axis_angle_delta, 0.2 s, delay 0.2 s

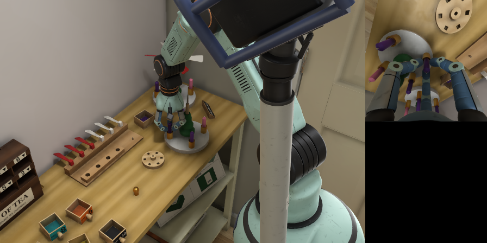R 432 -163 852, 0 0 -100, 99 10 0, 17, tips 0 -16 146, 14 9 146, -14 9 146. Base. Camera -197 725 1815, 41 -63 -65, -83 -55 1

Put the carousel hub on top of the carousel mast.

position: -0.1 0.4 4.2; rotation: 0.00 -0.02 1.00 2.3; gripper: 2.9; thumb: 0.0 -0.7 0.1; index: 0.5 0.2 0.1; middle: -0.5 0.3 0.1
base: 0.0 0.0 0.0
